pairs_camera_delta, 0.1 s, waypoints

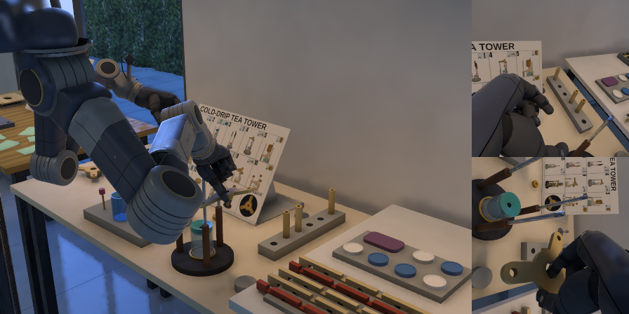R -26 84 1279, 47 85 23, -4 -24 97, 6, tips 15 31 124, 16 60 125, 6 45 62, -10 43 56, -22 41 51. L -164 -89 1544, 44 82 -37, -82 21 -53, 26, tips 15 -19 124, 15 -75 125, 6 -43 74, -10 -40 66, -22 -39 59. Base. Camera 772, -2 -94 -35

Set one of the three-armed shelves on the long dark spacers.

R: position x=-18 y=-44 z=+13 rotation rx=+2.6 ry=+10.0 rz=+8.2 grip=-6 thumb thumb_x=+2 thumb_y=+18 thumb_z=-6 index index_x=+3 index_y=-18 index_z=-6 middle middle_x=+0 middle_y=+0 middle_z=+0 ring ring_x=+0 ring_y=+0 ring_z=+0 little little_x=+0 little_y=+0 little_z=+0 | L: position x=+0 y=+0 z=+0 rotation rx=+0.3 ry=-0.3 rz=+0.1 grip=-1 thumb thumb_x=+0 thumb_y=+0 thumb_z=+0 index index_x=+0 index_y=+0 index_z=+0 middle middle_x=+0 middle_y=+0 middle_z=+0 ring ring_x=+0 ring_y=-1 ring_z=+0 little little_x=+0 little_y=+0 little_z=+0 | base forward=+0 left=+0 turn_left=+0.0
